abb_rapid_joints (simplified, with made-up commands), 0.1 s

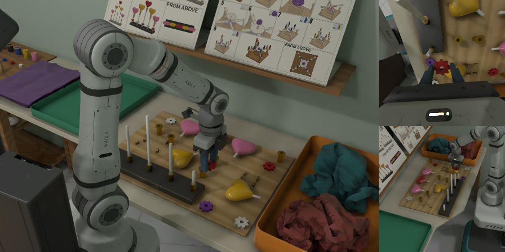R joints 29 2 130 -1 47 71, 367 -171 914, 0 -1 -100, 99 -17 0, 41. Torso joints 391. Base. Camera -497 -480 1685, 75 33 -57, 41 -91 2
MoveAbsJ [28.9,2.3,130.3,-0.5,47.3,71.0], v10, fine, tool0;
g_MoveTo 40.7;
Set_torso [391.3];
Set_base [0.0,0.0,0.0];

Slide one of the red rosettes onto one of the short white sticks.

MoveAbsJ [26.9,-2.1,134.3,0.3,48.1,71.0], v300, fine, tool0;
g_MoveTo 30.8;
